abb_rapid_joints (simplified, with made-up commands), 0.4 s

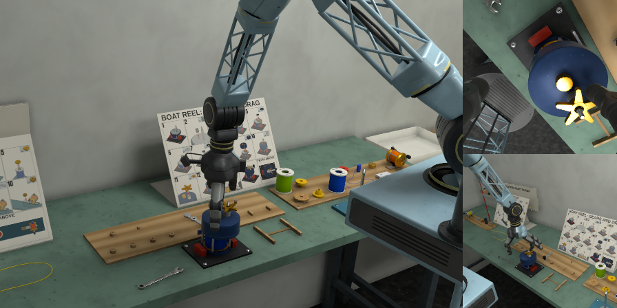R joints -39 46 -23 116 40 26 31, 598 201 138, 0 0 -100, 70 -71 0, 107, tips 0 -68 176, 30 124 157, 0 62 178, -30 124 157. Torso joints 724. Base. Camera -475 1153 926, 68 -62 -40, -65 -75 7
MoveAbsJ [-39.4,45.8,-23.3,116.3,40.2,26.1,30.8], v10, fine, tool0;
g_MoveTo 107.4;
Set_thumb [0.0,-68.4,175.8];
Set_index [30.3,124.4,157.1];
Set_middle [0.0,62.4,178.4];
Set_ring [-30.3,124.3,157.0];
Set_torso [723.9];
Set_base [0.0,0.0,0.0];

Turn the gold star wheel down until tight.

MoveAbsJ [-36.5,43.9,-21.9,120.9,41.8,22.9,26.2], v100, fine, tool0;
g_MoveTo 112.0;
Set_thumb [0.0,-68.2,175.3];
Set_index [30.3,124.5,157.0];
Set_middle [0.0,68.1,177.5];
Set_ring [-30.3,124.4,156.9];
Set_base [-0.1,0.0,0.0];
